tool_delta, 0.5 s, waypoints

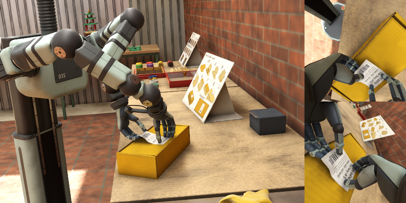R 5 448 1234, 1 100 1, 45 -1 90, 40, tips 13 13 104, 17 66 105, 4 65 105, -11 66 102. L -69 435 1263, 77 52 -36, 49 -85 -18, 17, tips 13 -25 105, 18 -58 105, 3 -52 105, -11 -51 102. Base. Camera 537, -2 25 97, 100 7 0

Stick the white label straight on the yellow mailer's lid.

R520499504500501500499t498502500i500500500m500500500r500500500 L500499500500500500499t500501500i500504501m501496500r500498500
